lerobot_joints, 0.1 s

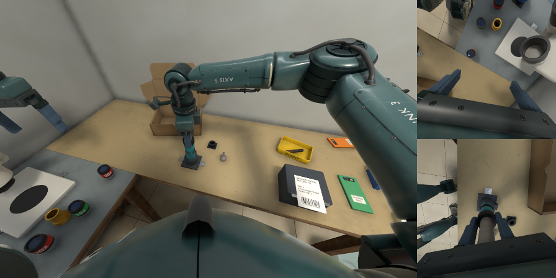R joints 102 5 -102 82 -76 80 -18, 450 50 134, 0 1 -100, 100 5 0, 39. L joints -21 115 24 98 114 -88 18, 408 431 243, 0 0 -100, 0 100 0, 110. Torso joints 312. Base. Head -3 46. Camera 110 -4 482, 70 -3 -72, -5 -100 0
{"right_j1.pos": 101.8, "right_j2.pos": 4.5, "right_j3.pos": -102.5, "right_j4.pos": 82.0, "right_j5.pos": -76.5, "right_j6.pos": 79.8, "right_j7.pos": -17.8, "right_grip.pos": 36, "left_j1.pos": -20.7, "left_j2.pos": 115.5, "left_j3.pos": 24.4, "left_j4.pos": 98.4, "left_j5.pos": 113.6, "left_j6.pos": -88.1, "left_j7.pos": 17.9, "left_grip.pos": 100, "t1.pos": 312.5, "forward.pos": 0.0, "left.pos": 0.0, "turn_left.pos": 0.0, "pan.pos": -2.8, "tilt.pos": 45.7}

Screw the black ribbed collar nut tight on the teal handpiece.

{"right_j1.pos": 103.7, "right_j2.pos": 3.9, "right_j3.pos": -104.7, "right_j4.pos": 81.8, "right_j5.pos": -74.0, "right_j6.pos": 78.7, "right_j7.pos": 7.6, "right_grip.pos": 33, "left_j1.pos": -20.6, "left_j2.pos": 115.5, "left_j3.pos": 24.5, "left_j4.pos": 98.4, "left_j5.pos": 113.7, "left_j6.pos": -88.3, "left_j7.pos": 17.9, "left_grip.pos": 100, "t1.pos": 311.3, "forward.pos": 0.1, "left.pos": -0.1, "turn_left.pos": 0.0, "pan.pos": -2.8, "tilt.pos": 45.7}
